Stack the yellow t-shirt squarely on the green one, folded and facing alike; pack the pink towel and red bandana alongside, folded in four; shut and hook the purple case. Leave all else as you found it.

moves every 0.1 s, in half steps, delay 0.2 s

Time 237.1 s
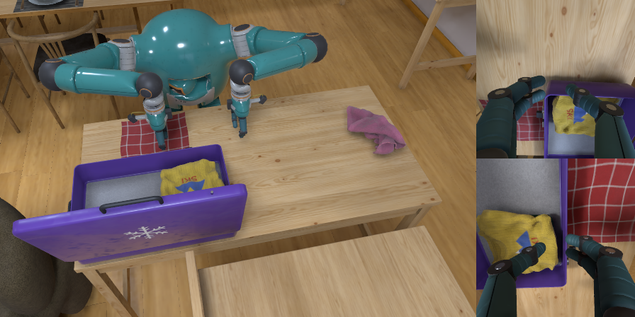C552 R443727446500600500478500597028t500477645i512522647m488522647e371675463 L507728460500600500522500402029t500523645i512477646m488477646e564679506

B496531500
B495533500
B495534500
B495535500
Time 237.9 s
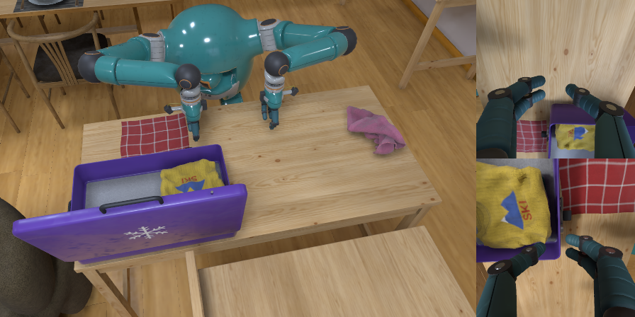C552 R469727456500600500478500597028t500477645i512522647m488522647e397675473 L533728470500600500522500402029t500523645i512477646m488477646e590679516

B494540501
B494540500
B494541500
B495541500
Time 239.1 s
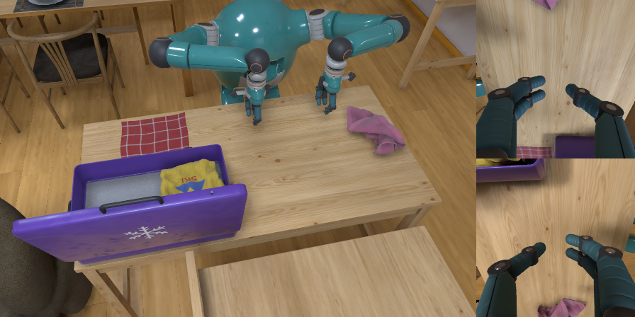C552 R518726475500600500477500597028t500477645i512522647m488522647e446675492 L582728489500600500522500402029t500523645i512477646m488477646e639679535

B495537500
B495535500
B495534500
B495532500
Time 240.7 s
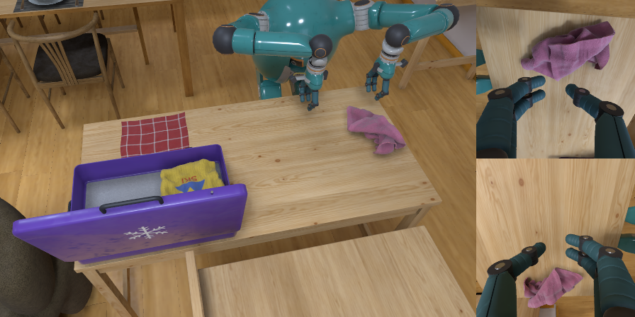C552 R566726493500600500477500597028t500477645i512522647m488522647e494675510 L629728507500600500522500402029t500523645i512477646m488477646e686679554

B499507500
hold
B500501500
hold
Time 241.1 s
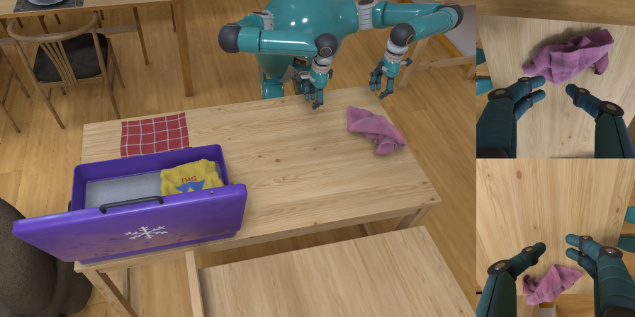C552 R570726494500600500477500597028t500477645i512522647m488522647e497675511 L633728509500600500522500403029t500523645i512477646m488477646e690679555

hold
hold
hold
hold
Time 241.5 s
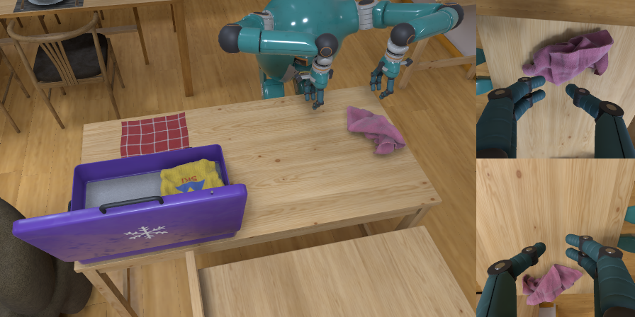C552 R570727494500600500477500597028t500477645i512522647m488522647e498675511 L633728509500600500522500403029t500523645i512477646m488477646e690680555

R503502503500496500500t500496500i500503500m500503500 L504502501496506500500
R507504509500492500500t500493500i500507500m500507500 L509504504491512501500
R513506516500488500500 L517506506485518499500
R516506519500486500500 L519508505481522499500
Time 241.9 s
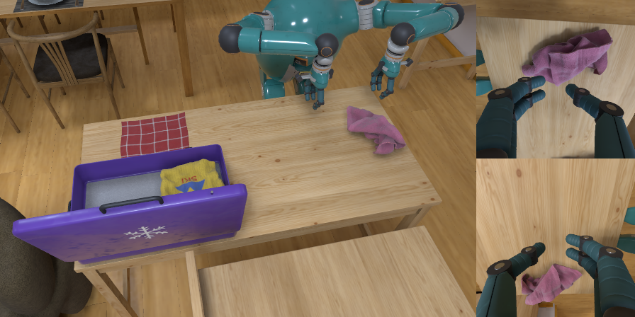C552 R570727495500600500475500597031t500475645i512524647m488524647e498675511 L634728509500600497519498402029t500523645i512477646m488477646e691680556

R518506520500484500500 L521508506478526500500
R516506519500484500500 L521508508478526500500
R516508519500484500500 L521508508481526499500
R516508519500484500500 L519508507481526499500
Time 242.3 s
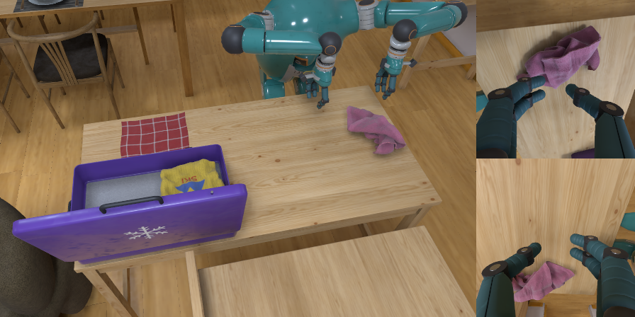C552 R574728499500600500465500594042t500470645i512529647m488529647e500676510 L638729510498599484502484401029t500523645i512477646m488477646e697681562

R516508519500484500500 L519508505479526498500
R516508519500484500500 L519510507478526500500
R516508519500482500500 L517510506478526500500
R517506517500484500500 L517510506481526499500
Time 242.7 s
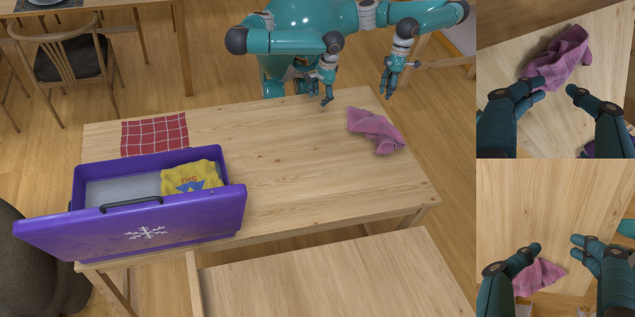C552 R577730503500600500454500589042t500470645i512529647m488529647e503676509 L642731511495595470483469406029t500523645i512477646m488477646e704684571

R517506517501484498500 L518512505481526499500
R515508516501484498500 L518512505478526500500
R515508516500484500500 L515510506478526500500
R515508516500484500500 L513510505481526499500
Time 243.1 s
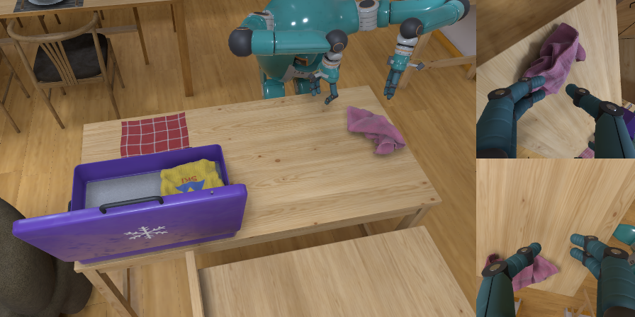C552 R580731507500600500443500582042t500470645i512529647m488529647e506677508 L645734512488590458466456417029t500523645i512477646m488477646e709687582

R516508515502482501500 L513512505481526499500
R516508515502482501500 L511512504478526500500
R516508515500484500500 L511512504478526500500
R515508516500484500500 L509512504479526498500
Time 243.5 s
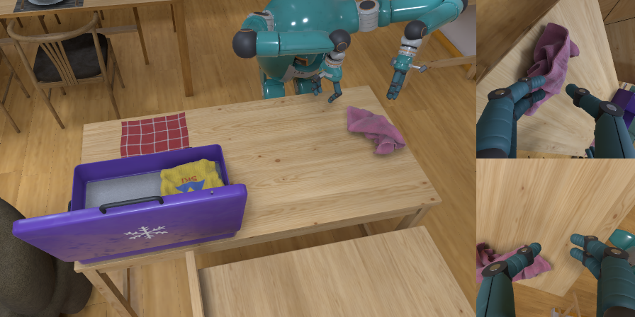C552 R584733510500600500433500574042t500470645i512529647m488529647e509677507 L648736513478582448451445433029t500523645i512477646m488477646e713689594

R514508514500484500500 L507512503481526499500
R514508514500484500500e515496499 L506514500480528501500
R516510515500484500500 L506516500480528501500
R519510518500482500500 L504518501478526500500
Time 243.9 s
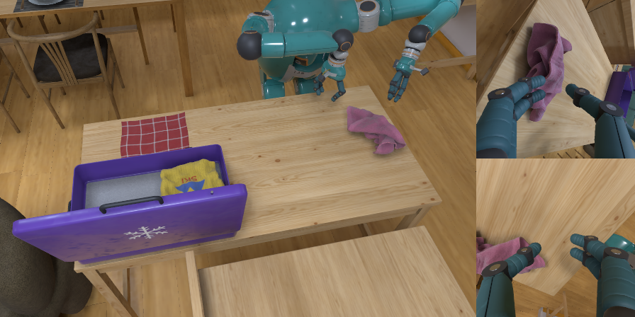C552 R587735513500600500425500566042t500470645i512529647m488529647e512678506 L649738514467574441439436453029t500523645i512477646m488477646e714689605

R526514523500482500500 L502522501479526498500
R531518527500482500500 L502528501479526498500
R531520527500482500500 L502532501480526501500
R531518525501480498500 L499534502480526501500
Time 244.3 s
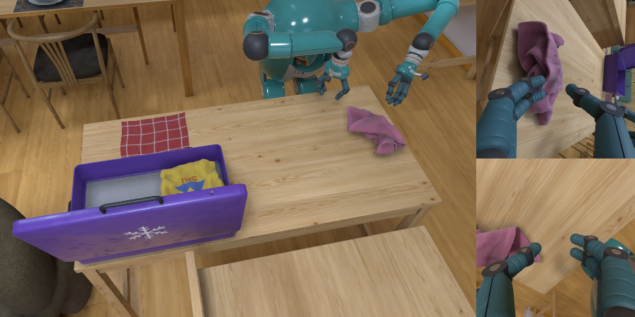C552 R592737518500600500417500556042t500470645i512529647m488529647e517678506 L649742514455565438432431476029t500523645i512477646m488477646e714690611

R527516523501482498500 L499532502481524499500
R524516520500484500500 L499530504482522497500
R521516517500484500500 L497528503482522497500
R520516514500486500500 L497528503484522498500
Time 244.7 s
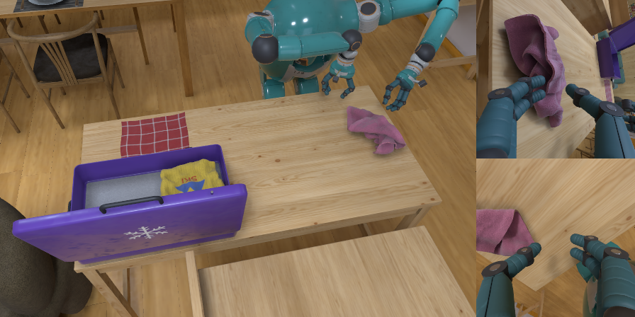C552 R598741523500600500410500544042t500470645i512529647m488529647e525680505 L649749514444556439430428498029t500523645i512477646m488477646e715691612

R520516516500486500500 L497528503485520499500
R518514513500488500500 L495526502485518499500
R515510510500490500500 L495522502487516499500
R509506505500492500500 L497512501
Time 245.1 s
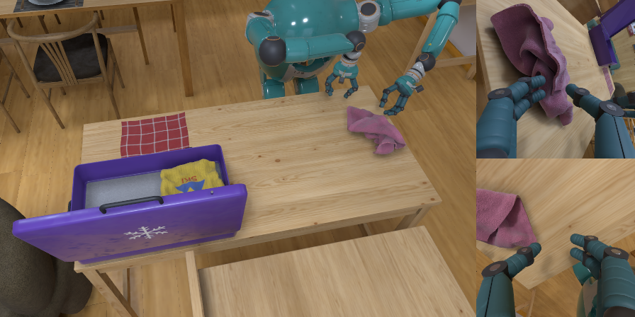C552 R602745527500600500406500533042t500470645i512529647m488529647e531682505 L648755515435550442431430517029t500523645i512477646m488477646e715693609

L498502499496504500500
hold
L500500500500500500500
hold
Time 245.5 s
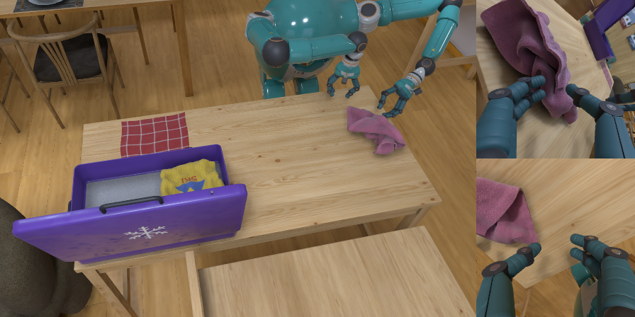C552 R604746528500600500404500529042t500470645i512529647m488529647e533683505 L647757515432546443432430525029t500523645i512477646m488477646e716694607

hold
L496500499
L493500497
L489500496
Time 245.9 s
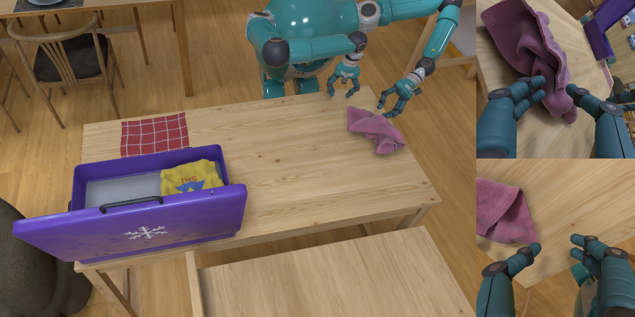C552 R604746528500600500404500529042t500470645i512529647m488529647e533683505 L647757515432547443432430524029t500523645i512477646m488477646e716694607

L486502492
L484502492
L483502494
L486502492
